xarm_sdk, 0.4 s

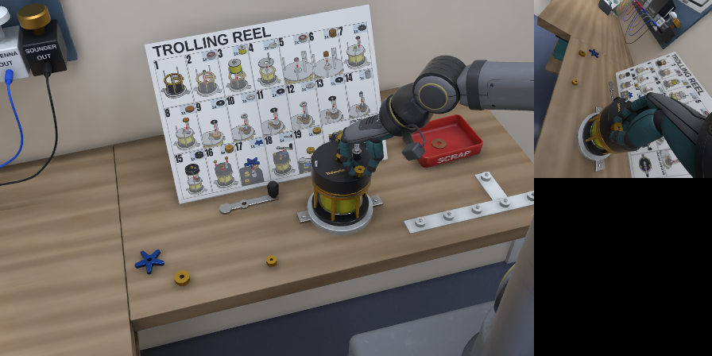R 446 74 963, -1 -2 -100, 64 77 -2, 10, tips 13 28 104, 20 51 106, 5 51 104. Base. Camera -220 350 1658, 70 -13 -70, -23 -97 -6
arm.set_servo_cartesian([446.4, 73.6, 962.9, -179.0, 0.4, 140.0])
arm.set_gripper_position(110)
arm.move_thumb(12.5, 27.5, 104.5)
arm.move_index(20.2, 50.5, 105.8)
arm.move_middle(4.7, 50.5, 104.2)
base.move(0.0, 0.0, 0.0)

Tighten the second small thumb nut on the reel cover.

arm.set_servo_cartesian([445.7, 75.4, 962.4, -179.5, -0.3, 93.0])
arm.set_gripper_position(0)
arm.move_thumb(14.1, 42.3, 99.5)
arm.move_index(18.4, 42.4, 103.4)
arm.move_middle(4.6, 45.4, 101.9)
base.move(0.1, -0.2, 0.0)
